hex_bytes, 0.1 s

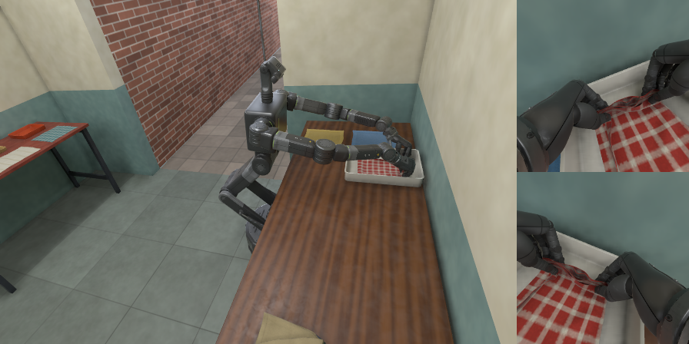R 642 945 1188, 16 93 34, 95 -5 -31, 1, tips 15 35 126, 22 51 126, 1 51 127, -12 44 120, -27 49 110. L 676 944 1289, -7 92 -37, -95 5 31, 0, tips 15 -36 126, 21 -53 126, 1 -50 126, -12 -47 121, -28 -49 109. Base. Camera 986, -8 58 81, 99 13 0

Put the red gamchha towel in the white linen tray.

7F080881A7E18007F2FFF8008008008008008008008008008008008008008008007F27F681781D80280CFFF800800800800800800800800800800800800800800800800800800
